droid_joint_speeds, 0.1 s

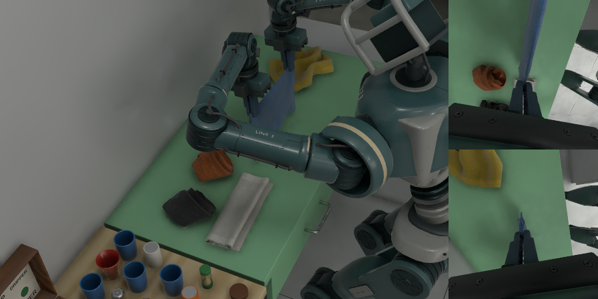R joints 97 28 -84 91 -80 102 -35, 462 -107 972, -9 -2 -100, -98 -16 9, 4. L joints 106 33 -95 101 109 -92 -12, 421 106 970, -9 -1 -100, -98 -17 9, 4. Torso joints 319. Base. Camera -533 1157 2174, 52 -51 -68, -75 -66 -8

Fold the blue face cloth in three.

[-0.01, 0.00, 0.01, 0.05, 0.04, 0.02, 0.02, 1.00, 0.00, 0.05, 0.01, 0.08, 0.04, -0.02, 0.05, 1.00, 0.000, 0.000, 0.000, 0.00]
